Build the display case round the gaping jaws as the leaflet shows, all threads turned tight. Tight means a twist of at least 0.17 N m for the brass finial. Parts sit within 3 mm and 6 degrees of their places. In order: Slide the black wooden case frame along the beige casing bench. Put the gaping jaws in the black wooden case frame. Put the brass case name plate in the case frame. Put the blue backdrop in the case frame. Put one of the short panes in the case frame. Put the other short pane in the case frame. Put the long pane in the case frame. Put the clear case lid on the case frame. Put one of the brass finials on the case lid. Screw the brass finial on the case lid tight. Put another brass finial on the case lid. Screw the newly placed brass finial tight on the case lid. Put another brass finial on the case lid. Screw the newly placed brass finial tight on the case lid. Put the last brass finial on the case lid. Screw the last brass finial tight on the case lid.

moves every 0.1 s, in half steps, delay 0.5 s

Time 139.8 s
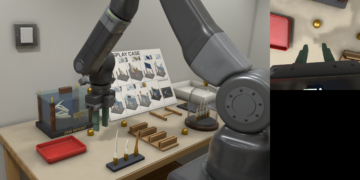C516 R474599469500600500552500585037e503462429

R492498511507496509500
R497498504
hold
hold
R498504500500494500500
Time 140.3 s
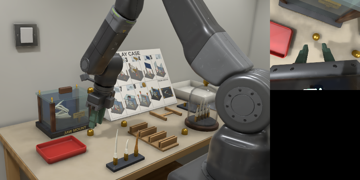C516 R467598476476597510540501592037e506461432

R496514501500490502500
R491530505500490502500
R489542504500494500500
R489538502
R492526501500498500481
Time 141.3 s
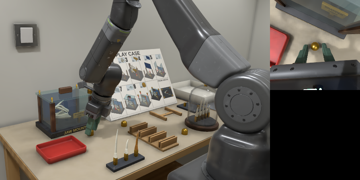C516 R463607479472596509533500595037e501468436

hold
R500500500500500500492
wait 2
R502484498
R502466500
R502440500502502500500
R502420500504504501500
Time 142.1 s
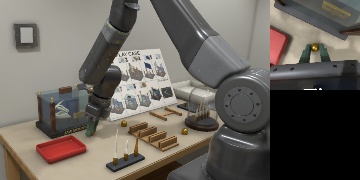C516 R463608479472596509532500595024e500469437

R498404498506506501500
R492398497504506499500
R477402494500508500500
R457410491500508502500
R433424487500508502500
R420438483498508502500
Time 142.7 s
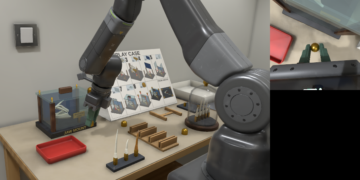C516 R463594479472595512534498594024e509458429

R412454480498508502500
R414466480498506500500
R432484483498504500500
R454502486
R477520492498500502500
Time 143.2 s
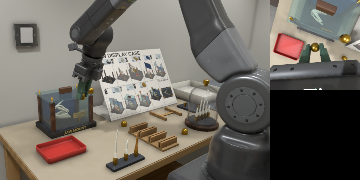C516 R453572477473595514540498592024e514451420

R490530496
R498520500500500500500
hold
hold
R504498501
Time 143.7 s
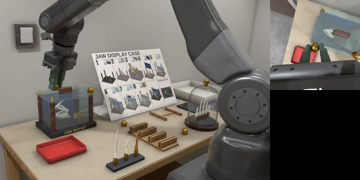C516 R432566472474596514545499589024e505455417

hold
hold
R502500498
R500504500
R500506500
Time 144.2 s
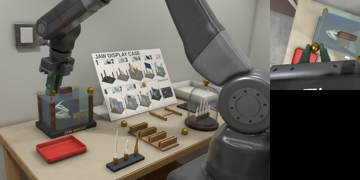C516 R431569472474596513545500589024e504457417

R500506500
R500506500
R502508500
R502508500
R502506498
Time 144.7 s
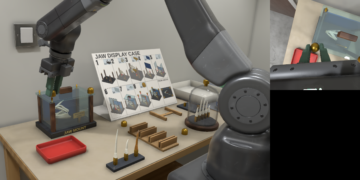C516 R431570472474596513545500589024e503457418

R502504498
hold
hold
R502500500500500500510
hold
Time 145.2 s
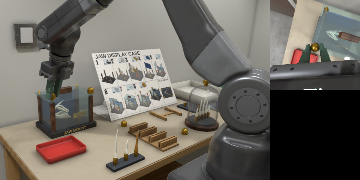C516 R431573472474596513545500589024e502458418

hold
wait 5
R502498498
hold
hold
hold
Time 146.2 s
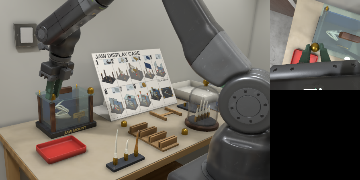C516 R431573472474596513545500589027e502458419

R502500500494500487500
R502502500488498474500
R502502500483486465500
R504502499483472465500
R504500499492450476500
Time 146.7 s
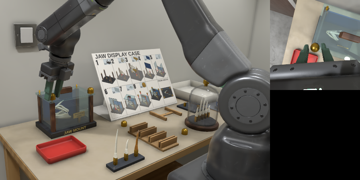C516 R431573472474596513545500589034e501458419

R502498498497430491500
R502498498500424500500
R502498500500424500500
R502498500500422500500
R502500500500422500500
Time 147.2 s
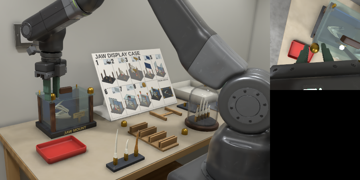C516 R431574472500600500524500597034e493467423

R502498498500422500500
R502498498500422500500
R502498500500422502500
R502498500500422502500
R502498500500422500500
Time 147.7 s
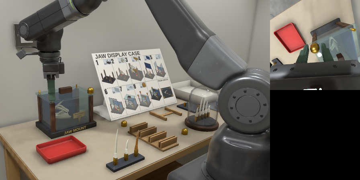C516 R431574472501600500452500588034e493467423

R502498498500422500500
R502498498500422500500
R504498501500422500500
R502498500500424500500
R502498500500428500500
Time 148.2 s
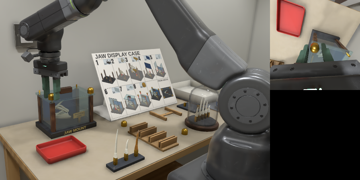C516 R431574472500600500408500539034e493467423

R502498498500442500500
R502498498500462502484
R502498500500480502500
hold
hold
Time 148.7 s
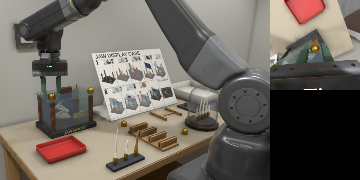C516 R431574472500600500408500461034e493467423

hold
hold
hold
R502500498500544500490
R502500498500588500500
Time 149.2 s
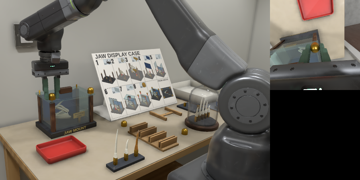C516 R431574472500600500417500445024e493467423

R502500498500602500500
R502500498500602500500
R502500498500604500500
R502500498500604500500
R502500498500602500500
R502500498500602500500
R500500500500604500500
